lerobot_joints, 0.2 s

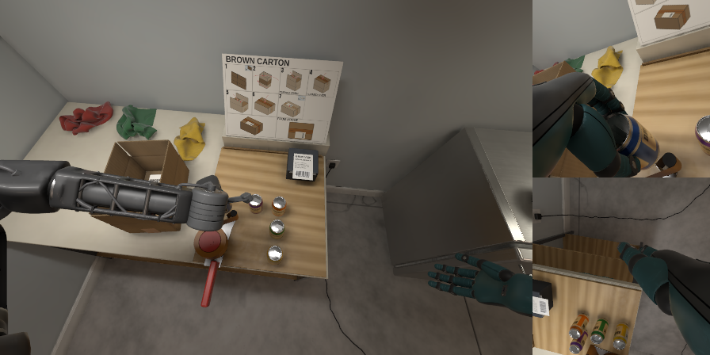R joints -25 40 43 137 87 -99 131, 349 -333 1128, 42 85 -31, -6 -32 -95, 30, tips 56 103 75, 27 143 97, 5 153 102, -18 145 97. L joints 91 49 -114 130 44 -90 124, 437 190 1004, 0 -4 -100, -81 -58 2, 46, tips 15 -15 124, 24 -76 125, 6 -76 125, -10 -42 56. Torso joints 451. Base. Head 10 62. Camera 223 11 1596, 46 8 -88, 17 -98 0
{"right_j1.pos": -25.2, "right_j2.pos": 39.7, "right_j3.pos": 43.0, "right_j4.pos": 136.8, "right_j5.pos": 86.7, "right_j6.pos": -99.5, "right_j7.pos": 131.2, "right_grip.pos": 31, "right_thumb_x.pos": 55.7, "right_thumb_y.pos": 103.4, "right_thumb_z.pos": 74.9, "right_index_x.pos": 26.5, "right_index_y.pos": 142.9, "right_index_z.pos": 96.8, "right_middle_x.pos": 4.7, "right_middle_y.pos": 153.1, "right_middle_z.pos": 101.7, "right_ring_x.pos": -17.9, "right_ring_y.pos": 144.9, "right_ring_z.pos": 97.1, "left_j1.pos": 91.1, "left_j2.pos": 49.1, "left_j3.pos": -113.9, "left_j4.pos": 130.0, "left_j5.pos": 43.6, "left_j6.pos": -89.6, "left_j7.pos": 124.4, "left_grip.pos": 48, "left_thumb_x.pos": 15.3, "left_thumb_y.pos": -14.7, "left_thumb_z.pos": 124.3, "left_index_x.pos": 23.8, "left_index_y.pos": -75.6, "left_index_z.pos": 125.3, "left_middle_x.pos": 6.5, "left_middle_y.pos": -75.6, "left_middle_z.pos": 125.0, "left_ring_x.pos": -10.2, "left_ring_y.pos": -42.4, "left_ring_z.pos": 56.0, "t1.pos": 451.0, "forward.pos": 0.0, "left.pos": 0.0, "turn_left.pos": 0.0, "pan.pos": 10.0, "tilt.pos": 62.0}

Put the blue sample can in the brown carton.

{"right_j1.pos": -25.3, "right_j2.pos": 39.7, "right_j3.pos": 42.9, "right_j4.pos": 136.8, "right_j5.pos": 86.6, "right_j6.pos": -99.4, "right_j7.pos": 131.2, "right_grip.pos": 30, "right_thumb_x.pos": 56.3, "right_thumb_y.pos": 103.0, "right_thumb_z.pos": 75.0, "right_index_x.pos": 26.4, "right_index_y.pos": 142.4, "right_index_z.pos": 97.2, "right_middle_x.pos": 4.7, "right_middle_y.pos": 153.1, "right_middle_z.pos": 101.7, "right_ring_x.pos": -17.9, "right_ring_y.pos": 145.5, "right_ring_z.pos": 97.3, "left_j1.pos": 97.7, "left_j2.pos": 63.1, "left_j3.pos": -115.0, "left_j4.pos": 132.4, "left_j5.pos": 44.5, "left_j6.pos": -80.0, "left_j7.pos": 108.3, "left_grip.pos": 32, "left_thumb_x.pos": 17.1, "left_thumb_y.pos": -37.4, "left_thumb_z.pos": 120.3, "left_index_x.pos": 22.5, "left_index_y.pos": -64.2, "left_index_z.pos": 123.4, "left_middle_x.pos": 6.3, "left_middle_y.pos": -64.2, "left_middle_z.pos": 122.1, "left_ring_x.pos": -10.2, "left_ring_y.pos": -42.4, "left_ring_z.pos": 55.9, "t1.pos": 451.7, "forward.pos": 0.0, "left.pos": 0.1, "turn_left.pos": 0.0, "pan.pos": 10.0, "tilt.pos": 62.0}
